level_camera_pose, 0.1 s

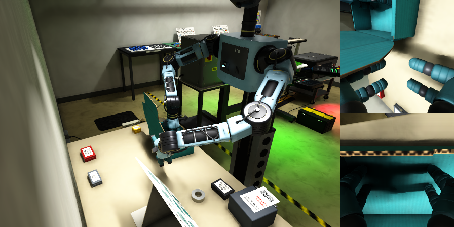R 8 674 1011, 0 100 0, 39 0 -92, 96, tips 19 -56 131, 19 56 131, -19 57 131, -19 -56 131. L -53 587 774, -22 70 68, 31 71 -63, 30, tips 19 23 109, 19 -23 109, -19 -23 108, -19 23 109. Base. Camera 689, 0 46 89, 100 1 0
R502668503500600500539500408096t500500500i500500500m500500500r500500500 L487647444478570568531571437030t500500500i500500500m500500500r500500500 B500500500

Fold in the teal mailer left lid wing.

R502671503501600500539500408081t500502501i500497501m500499500r500503501 L492647447480565573535574443030t500500499m500501500
